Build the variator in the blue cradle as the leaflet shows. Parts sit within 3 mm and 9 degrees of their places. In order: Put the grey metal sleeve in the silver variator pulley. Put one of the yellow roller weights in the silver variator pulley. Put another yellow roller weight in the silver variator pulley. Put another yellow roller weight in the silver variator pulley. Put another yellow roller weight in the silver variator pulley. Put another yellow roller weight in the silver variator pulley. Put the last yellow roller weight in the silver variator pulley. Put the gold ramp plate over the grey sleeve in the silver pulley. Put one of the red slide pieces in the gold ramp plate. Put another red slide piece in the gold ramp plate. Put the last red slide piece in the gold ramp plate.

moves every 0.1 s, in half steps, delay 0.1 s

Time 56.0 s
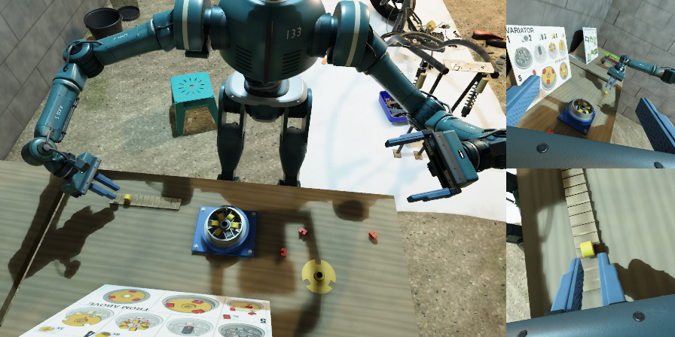C557 R405706363560580494490500401018e383650440 L572632335402507482481481596110e628669408

R513522501500496500500
R511526502
R506526502502498501500
R502522501
R501512498
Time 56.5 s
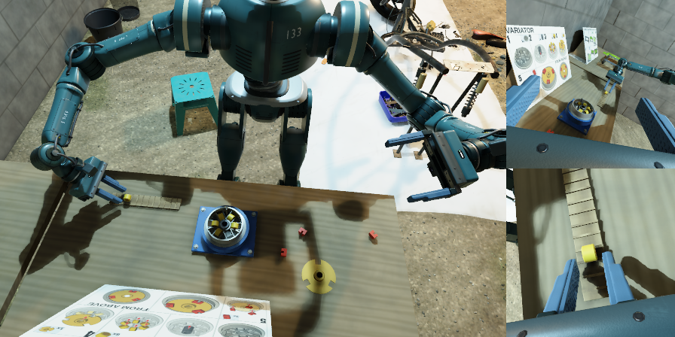C557 R408712364560580496492501400028e384652439 L572632335402507482481481596110e628669408

R500504500
hold
hold
R500500500500500500481
hold
hold
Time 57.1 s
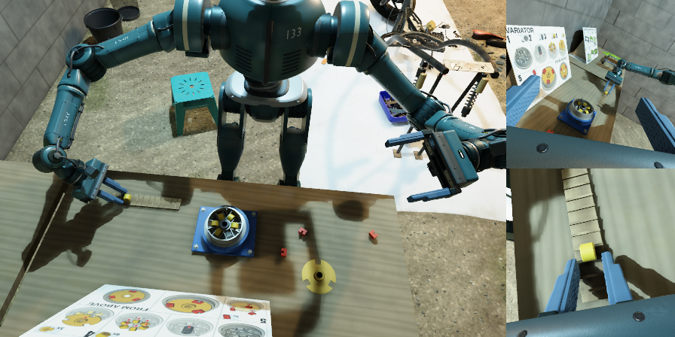C557 R408713364560580496492501400018e384652439 L572632335402507482481481596110e628669408

hold
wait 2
R500498500500502500495
R501484498500504503500
R504468498500508506500
R512446495502516513500
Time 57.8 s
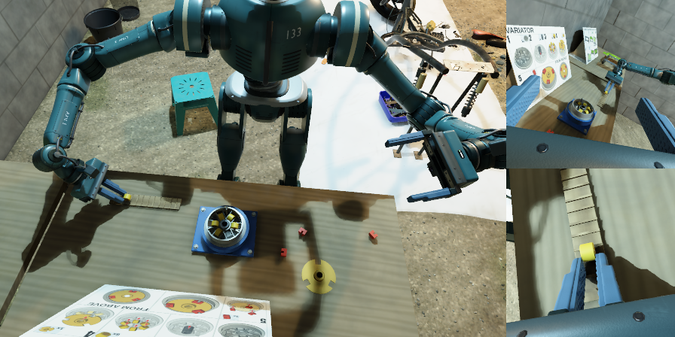C557 R408711363559581494490501401014e383650441 L572632335402507482481481596110e628669408

R525428490503524518500
R547428483503526521500
R569436475504528520500
R584454470507528519500
R590470467510528519500
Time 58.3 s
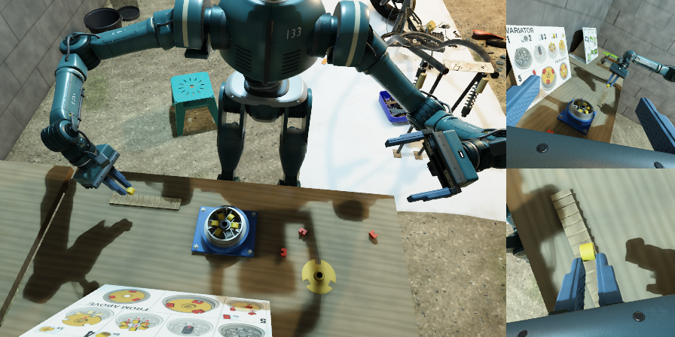C557 R420694359540590486467499405014e382646439 L572632335402507482481481596110e628669408

R594486465510530519500
R597494465511530518500e539516409
R597500465511528518500e549514405
R595502464511528518500e563510398
R597502465514530517500
